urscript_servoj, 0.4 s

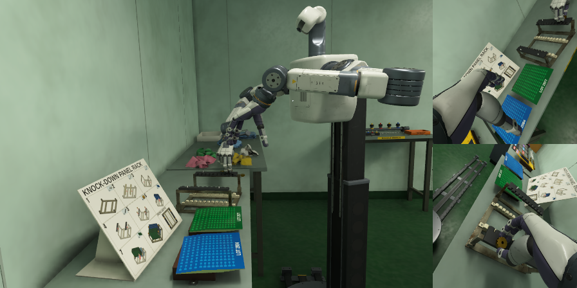R joints 51 74 -90 117 76 -28 -21, 390 -245 952, -1 -1 -100, 49 87 -1, 18, tips 14 31 124, 24 65 125, 6 62 125, -10 42 56, -22 41 51. L joints 54 77 -51 116 96 -61 -17, 476 294 1174, 0 -1 -100, -64 77 0, 96, tips 15 12 123, 21 -106 124, 4 -106 125, -13 -107 122, -28 -104 102. Torso joints 872. Base. Camera 816 1234 1336, -24 -96 -16, -97 25 -5
servoj([0.8985, 1.2893, -1.5670, 2.0401, 1.3198, -0.4871, -0.3627]) # right
rq_move(207) # right
set_thumb([0.014, 0.031, 0.124]) # right
set_index([0.024, 0.065, 0.125]) # right
set_middle([0.006, 0.062, 0.125]) # right
set_ring([-0.010, 0.042, 0.056]) # right
set_little([-0.022, 0.041, 0.051]) # right
servoj([0.9500, 1.3493, -0.8829, 2.0184, 1.6677, -1.0695, -0.2915]) # left
rq_move(0) # left
set_thumb([0.015, 0.012, 0.123]) # left
set_index([0.021, -0.106, 0.124]) # left
set_middle([0.004, -0.106, 0.125]) # left
set_ring([-0.013, -0.107, 0.122]) # left
set_little([-0.028, -0.104, 0.102]) # left
set_torso([0.872])
set_base([0.000, 0.000, 0.0000])

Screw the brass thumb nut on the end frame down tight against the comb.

servoj([0.6416, 1.2916, -1.3729, 2.1831, 0.4891, -0.6203, 0.7350]) # right
rq_move(246) # right
set_thumb([0.018, 0.044, 0.120]) # right
set_index([0.023, 0.056, 0.123]) # right
set_middle([0.006, 0.058, 0.124]) # right
set_ring([-0.010, 0.043, 0.056]) # right
set_little([-0.021, 0.042, 0.051]) # right
set_base([0.000, 0.000, -0.0002])
